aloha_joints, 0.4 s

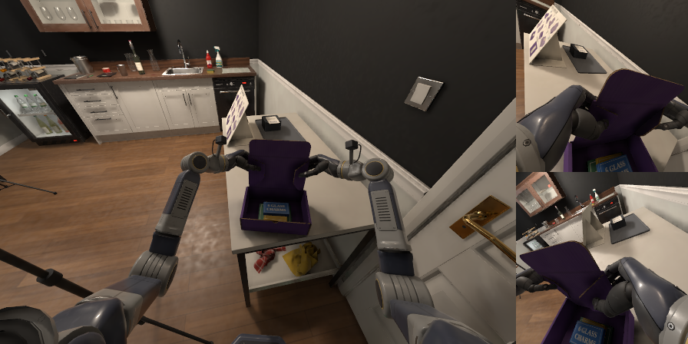R joints 30 45 -27 78 67 -72 29, 621 -133 180, 0 86 -50, 100 -3 -5, 25, tips 14 25 124, 21 65 125, 4 64 125, -12 64 122, -27 65 109. L joints 16 45 -25 77 59 -64 34, 632 28 182, -1 -87 -50, -100 1 2, 3, tips 14 -38 123, 20 -55 125, 3 -56 124, -12 -56 122, -28 -57 109. Torso joints 542. Base. Head 3 40. Camera 119 4 593, 76 4 -65, 5 -100 0
[0.283, 0.788, -0.435, 1.350, 1.022, -1.114, 0.600, 0.03, 0.014, -0.038, 0.123, 0.020, -0.055, 0.125, 0.003, -0.056, 0.124, -0.012, -0.056, 0.122, -0.028, -0.057, 0.109, 0.532, 0.794, -0.465, 1.361, 1.170, -1.249, 0.502, 0.26, 0.014, 0.025, 0.124, 0.021, 0.065, 0.125, 0.004, 0.064, 0.125, -0.012, 0.064, 0.122, -0.027, 0.065, 0.109, 0.542, 0.000, 0.000, 0.000, 0.051, 0.701]

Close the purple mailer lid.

[0.282, 0.787, -0.436, 1.352, 1.020, -1.113, 0.605, 0.00, 0.019, -0.070, 0.106, 0.020, -0.035, 0.115, 0.004, -0.045, 0.118, -0.012, -0.054, 0.121, -0.027, -0.056, 0.109, 0.505, 0.802, -0.470, 1.350, 1.155, -1.225, 0.518, 0.14, 0.016, 0.032, 0.123, 0.021, 0.058, 0.124, 0.004, 0.062, 0.124, -0.012, 0.062, 0.121, -0.027, 0.060, 0.109, 0.542, 0.000, 0.000, 0.000, 0.051, 0.701]
